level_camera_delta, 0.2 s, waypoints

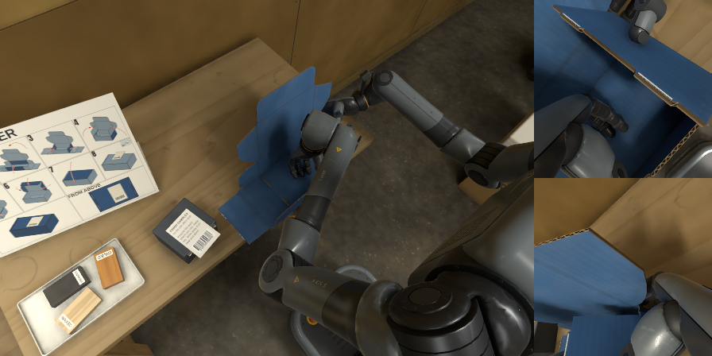R 192 806 603, -57 18 -80, -63 53 57, 96, tips 18 -8 122, 29 106 123, 6 107 125, -18 108 121. L 180 850 460, 29 82 -49, 42 -57 -71, 84, tips 16 8 123, 27 -90 126, 6 -95 124, -17 -95 121. Base. Camera 1694, 5 88 47, 100 -5 0

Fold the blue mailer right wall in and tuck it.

R499501499499500500500t498501500i500500500m500500500r501493502 L499508497499500500496t500491502i501495499m500496500r500500500 B500500500
